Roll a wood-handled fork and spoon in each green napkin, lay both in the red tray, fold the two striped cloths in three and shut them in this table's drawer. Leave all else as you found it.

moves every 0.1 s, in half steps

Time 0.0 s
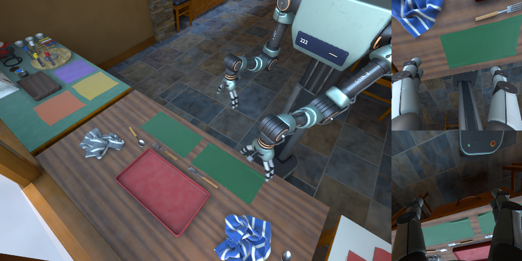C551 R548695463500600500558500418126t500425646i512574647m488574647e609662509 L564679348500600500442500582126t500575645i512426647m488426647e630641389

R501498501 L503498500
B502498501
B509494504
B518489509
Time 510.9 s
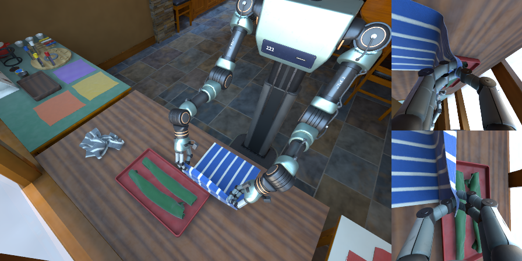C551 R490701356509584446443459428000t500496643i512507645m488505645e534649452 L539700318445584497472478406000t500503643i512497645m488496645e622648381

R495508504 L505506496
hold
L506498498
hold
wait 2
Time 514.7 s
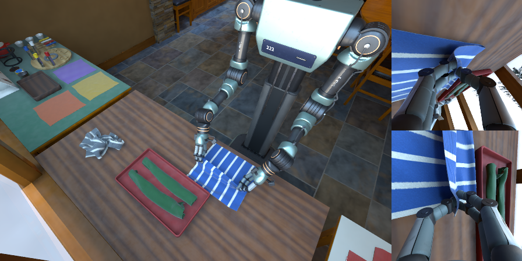C551 R509725379492577436449442436000t500496643i512507645m488505645e560665479 L557725341440577478480459411000t500503643i512497645m488496645e642665414

R505508516 L516508510500498500500
R505508516500502503500 L513508510
R504508515 L512506509498498501500
R506506513 L513506507
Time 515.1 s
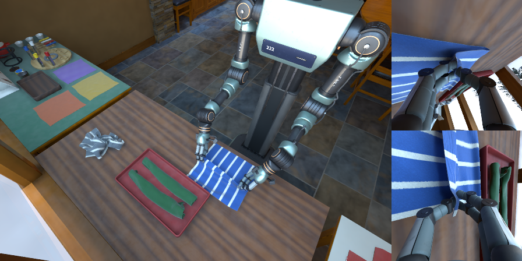C551 R510727381491577436449442437000t500496643i512507645m488505645e562666481 L559727343440577478481459411000t500503643i512497645m488496645e644665416

R504506512 L513506507497496500500
R504506512 L511504504
L507502502
R499500508
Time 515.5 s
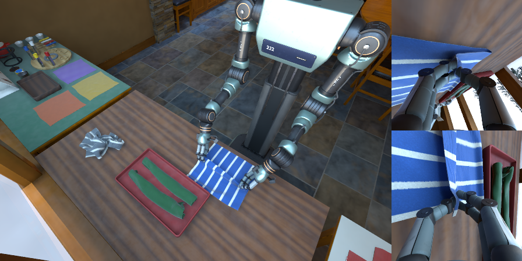C551 R511728382491577436449442437000t500496643i512507645m488505645e563666482 L560728344440577477482459411000t500503643i512497645m488496645e644666418

hold
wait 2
R501498507498500504500 L510498503
R503498510 L512498506498498501500
R504500515497502502500 L513500507497498502500
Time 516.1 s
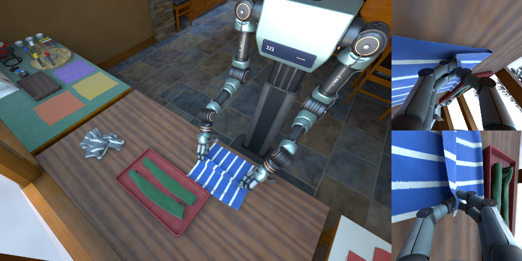C551 R512729383491576436450441437000t500496643i512507645m488505645e564666483 L560728345440576476482459411000t500503643i512497645m488496645e645666419

R504500515497502502500 L511500507497498502500
R503500513497500502500 L509500505497498502500
R503500510497500502500 L511500504
L510500503498498501500
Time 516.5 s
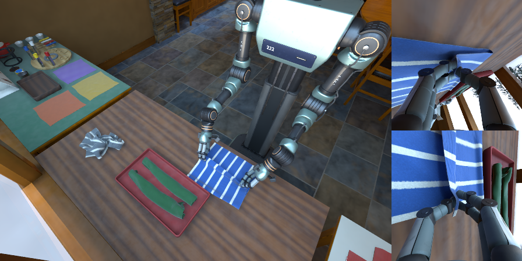C551 R513729385490575434450439438000t500496643i512507645m488505645e566666485 L561729346439575475483457411000t500503643i512497645m488496645e646666421

R501498507
hold
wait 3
Rt500509495i500490496m500492497 Lt500490495i500508496m500509496
Rt500499500i500498499m500499500 Lt500501500i500499500m500500499
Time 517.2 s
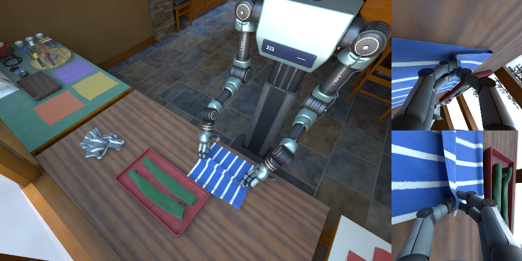C551 R513729385489574434450438439000t500496643i512507645m488505645e566666485 L562729347439575475484457411000t500503643i512497645m488496646e647666421

Rt500493503i500503501m500505502 Lt500508502i500494501m500495501
Rt500492503i500504501m500506502 Lt500510503i500492502m500494501
R498498504t500494502m500506501 Lt500510503i500493502m500495501
Rt500495500i500505500m500505500 L501496502501500502500t500508501i500494500m500495500
